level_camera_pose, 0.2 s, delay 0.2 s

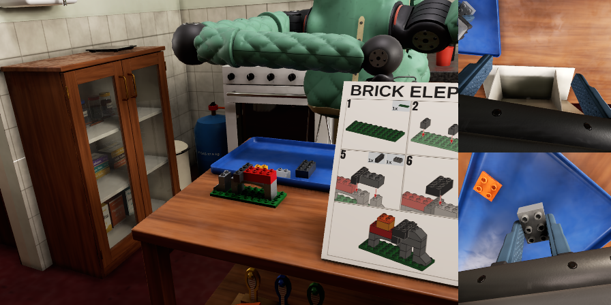R 322 332 898, 0 100 0, 29 0 -96, 30. L 485 81 760, 0 100 0, 80 0 -60, 110. Camera 400, -2 34 94, 100 7 0
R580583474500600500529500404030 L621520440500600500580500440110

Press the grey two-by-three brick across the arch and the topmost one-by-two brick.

R554579470500600500505500400019
